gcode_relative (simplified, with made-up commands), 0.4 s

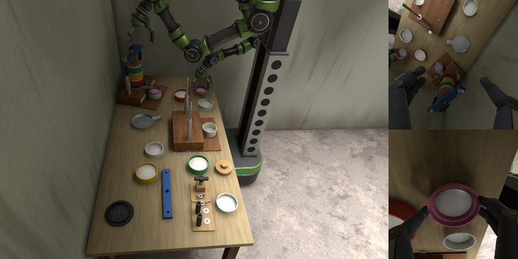R 285 -132 47, -2 17 -99, -100 -10 0, 86, tips 0 -51 145, 12 51 147, -12 52 146. L 664 117 513, 0 0 -100, 90 43 0, 102, tips 0 60 145, 12 -59 147, -12 -59 147. Base. Camera 533 1483 1135, -10 -73 -68, -99 8 6

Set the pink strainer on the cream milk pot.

T1 G91 G1 X40.8 Y68.3 Z43.3 A-0.9 B-1.1 C-4.4 S70.7
